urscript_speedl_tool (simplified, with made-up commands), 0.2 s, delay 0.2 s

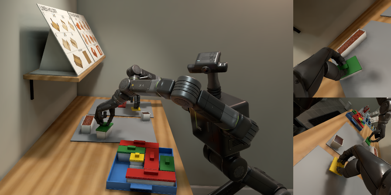R -36 452 1509, 0 100 0, 14 0 -99, 12, tips 16 31 125, 25 57 126, 7 58 126, -10 41 59, -22 40 54. L -171 444 1160, -4 100 3, 99 4 -12, 10, tips 15 -34 124, 23 -58 125, 6 -60 124, -11 -43 56, -22 -41 51. Base. Camera 1365, 2 25 97, 100 -7 0

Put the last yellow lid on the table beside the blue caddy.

right: speedl(in_tool([-0.006, 0.001, 0.003, 0.00, 0.00, 0.00]), a=5)
right: rq_move(255)
right: set_thumb([0.000, 0.000, 0.000])
right: set_index([0.000, 0.000, 0.000])
right: set_middle([0.000, 0.000, 0.000])
right: set_ring([0.000, 0.000, 0.000])
right: set_little([0.000, 0.000, 0.000])
left: speedl(in_tool([0.002, -0.008, -0.145, 0.00, 0.00, 0.00]), a=5)
left: rq_move(255)
left: set_thumb([0.000, 0.000, 0.000])
left: set_index([0.000, 0.000, 0.000])
left: set_middle([0.000, 0.000, 0.000])
left: set_ring([0.000, 0.000, 0.000])
left: set_little([0.000, 0.000, 0.000])
set_base([0.000, 0.000, 0.00])
